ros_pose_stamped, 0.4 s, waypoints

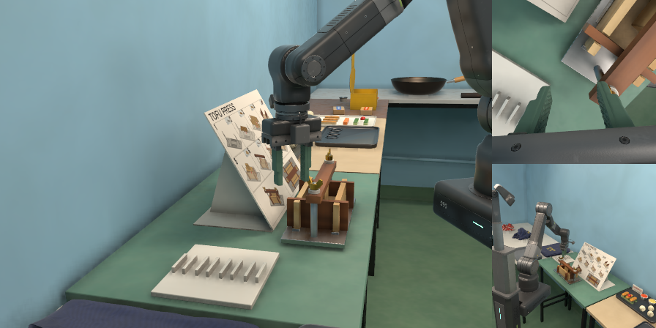R 560 -7 145, 1 -1 -100, -98 -21 0, 50. Base. Camera 826 928 438, -18 -95 -26, -98 19 -3
pose: {position: {x: 0.5604, y: -0.0069, z: 0.1453}, orientation: {x: 0.779, y: -0.627, z: 0.004, w: 0.000}}
gripper: {position: 0.0496}
base: {forward: 0.0000, left: 0.0000, turn_left: 0.000}

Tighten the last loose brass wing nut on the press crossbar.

pose: {position: {x: 0.5267, y: 0.0076, z: 0.1454}, orientation: {x: 0.825, y: -0.565, z: 0.005, w: -0.001}}
gripper: {position: 0.0498}
base: {forward: 0.0000, left: -0.0001, turn_left: 0.000}
